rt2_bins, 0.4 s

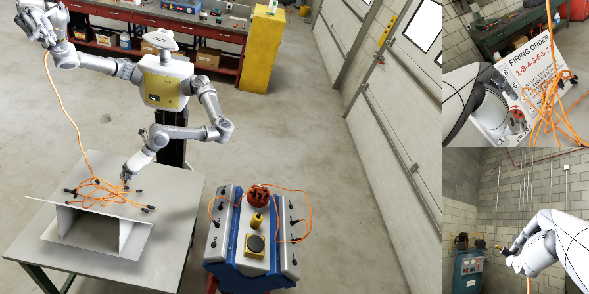R 783 -108 856, 44 74 -50, 72 4 69, 0, tips 17 40 133, 18 60 135, 7 49 67, -11 46 60. L 740 45 283, -7 -29 -96, -92 39 -5, 23, tips 14 -23 134, 17 -78 135, 7 -47 80, -11 -43 71. Base. Camera 1467 435 1200, -75 -1 -66, -14 98 14

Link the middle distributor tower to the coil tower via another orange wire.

0 128 128 128 128 128 128 255 128 128 128 128 128 128 128 128 128 128 128 128 127 103 118 119 137 178 198 128 128 128 128 128 128 128 128 128 128 128 128 128 128 128
